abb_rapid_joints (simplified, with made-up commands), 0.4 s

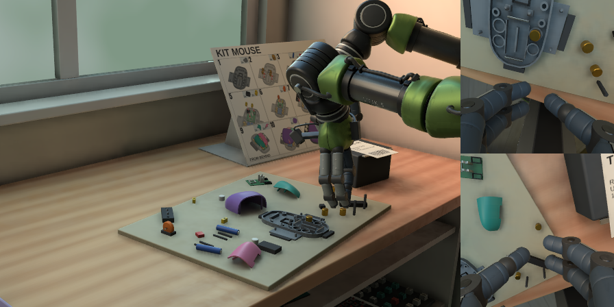R joints -18 -5 110 28 -77 134, 442 -52 132, 1 -1 -100, -43 -90 1, 14, tips 0 -16 145, 12 15 146, -12 15 146. L joints -12 -12 107 36 -92 116, 334 108 70, -22 8 -97, 12 -99 -11, 14, tips 0 16 146, 12 -15 147, -12 -15 147. Torso joints 698. Base. Camera -137 1069 457, 58 -77 -29, -79 -61 3
T_ROB_R: MoveAbsJ [-18.2,-4.9,110.2,28.0,-77.0,133.7], v10, fine, tool0;
T_ROB_R: g_MoveTo 13.9;
T_ROB_R: Set_thumb [0.0,-16.3,145.2];
T_ROB_R: Set_index [11.5,14.8,146.3];
T_ROB_R: Set_middle [-11.5,14.8,146.3];
T_ROB_L: MoveAbsJ [-11.6,-12.4,107.0,35.6,-92.4,115.7], v10, fine, tool0;
T_ROB_L: g_MoveTo 14.2;
T_ROB_L: Set_thumb [0.0,16.1,145.7];
T_ROB_L: Set_index [11.5,-15.3,146.7];
T_ROB_L: Set_middle [-11.5,-15.1,146.9];
Set_torso [697.7];
Set_base [0.0,0.0,0.0];

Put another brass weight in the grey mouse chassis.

T_ROB_R: MoveAbsJ [-25.2,-0.4,108.1,33.4,-97.1,110.2], v150, fine, tool0;
T_ROB_R: g_MoveTo 14.4;
T_ROB_R: Set_thumb [0.0,-16.5,145.2];
T_ROB_R: Set_index [11.5,14.8,146.4];
T_ROB_R: Set_middle [-11.5,14.8,146.4];
T_ROB_L: MoveAbsJ [8.5,-16.2,114.1,37.2,-101.1,99.7], v300, fine, tool0;
T_ROB_L: g_MoveTo 14.3;
T_ROB_L: Set_thumb [0.0,16.2,145.7];
T_ROB_L: Set_index [11.5,-15.1,146.7];
T_ROB_L: Set_middle [-11.5,-14.8,146.8];
Set_base [0.0,-0.2,0.0];
